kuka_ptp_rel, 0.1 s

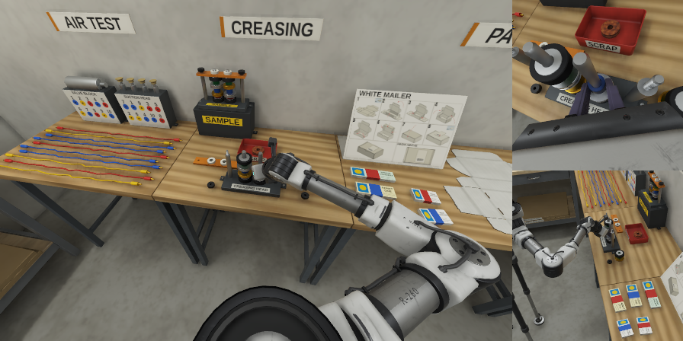R joints 65 83 -95 125 53 -53 -136, 770 64 935, 63 33 -70, 46 -89 -1, 29. Torso joints 660. Base. Head 8 45. Camera 250 11 1454, 70 10 -71, 14 -99 0

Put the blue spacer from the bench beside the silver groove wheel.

PTP_REL {A1 0.03, A2 -0.18, A3 -0.19, A4 -0.09, A5 -0.20, A6 0.18, A7 -0.04}
GRIP(38.8)
